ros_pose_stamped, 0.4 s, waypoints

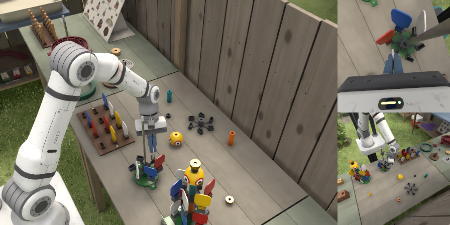R 507 72 965, -12 -32 -94, -94 35 0, 2. Base. Camera 98 -665 1939, 40 61 -68, 84 -54 1
pose: {position: {x: 0.5071, y: 0.0718, z: 0.9654}, orientation: {x: 0.562, y: -0.809, z: 0.099, w: 0.141}}
gripper: {position: 0.0023}
base: {forward: 0.0000, left: 0.0000, turn_left: 0.000}

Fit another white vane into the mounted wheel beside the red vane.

pose: {position: {x: 0.5093, y: 0.0669, z: 0.9652}, orientation: {x: 0.518, y: -0.838, z: 0.090, w: 0.146}}
gripper: {position: 0.0003}
